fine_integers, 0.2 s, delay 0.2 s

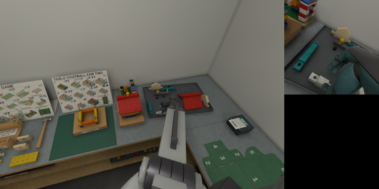R 452 -382 66, 10 15 -98, 84 -54 0, 32, tips 15 24 122, 23 71 123, 6 71 123, -9 31 78, -18 32 70. Base. Head -36 46. Camera 18 123 912, 56 -40 -72, -58 -81 0
45184,-38228,6629,-26744,-14625,-2388,3217,1464,2402,12192,2344,7094,12292,620,7143,12333,-867,3105,7839,-1822,3186,7015,0,0,0,-6216,8083

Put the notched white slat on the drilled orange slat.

45203,-38036,6597,-26747,-14595,-2374,3201,1478,2445,12188,2341,7049,12291,617,7148,12330,-898,3161,7713,-1804,3254,6979,-4,0,4,-6199,8094
